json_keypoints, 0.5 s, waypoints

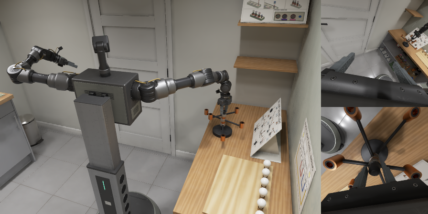R 540 -642 191, 0 0 -100, 87 -50 0, 40. L 389 507 518, 59 -59 -56, -64 -76 13, 110. Base. Camera -1117 -815 1186, 80 33 -50, 35 -94 -5
{"right": {"points": [540.5, -642.2, 310.6, 514.3, -627.1, 190.7, 566.3, -656.7, 190.5]}, "left": {"points": [319.1, 578.2, 585.0, 347.9, 458.2, 526.8, 430.9, 556.8, 509.8]}, "base": [0.0, 0.0, 0.000]}

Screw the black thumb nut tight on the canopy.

{"right": {"points": [540.8, -642.9, 311.2, 522.4, -632.2, 191.2, 558.8, -652.8, 191.1]}, "left": {"points": [318.9, 578.3, 585.4, 347.8, 458.3, 527.2, 430.8, 556.8, 510.2]}}
